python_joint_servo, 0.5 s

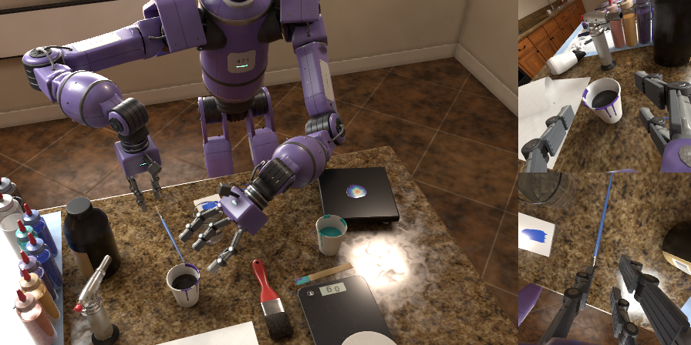R joints 53 91 -29 116 -88 90 27, 467 -342 114, 0 0 -100, 24 -97 0, 32. L joints 71 12 -26 75 -122 54 -34, 697 -234 114, 35 -81 -47, -93 -34 -11, 94. Torso joints 481. Camera 1457 -260 1042, -72 16 -67, 24 97 -3
right.servo_j([0.918, 1.581, -0.502, 2.033, -1.541, 1.568, 0.475])
right.gripper.move(0.032)
left.servo_j([1.232, 0.207, -0.452, 1.304, -2.124, 0.943, -0.588])
left.gripper.move(0.094)
torso.move(0.481)

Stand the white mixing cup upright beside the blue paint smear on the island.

left.servo_j([1.254, 0.165, -0.464, 1.187, -2.104, 0.882, -0.660])
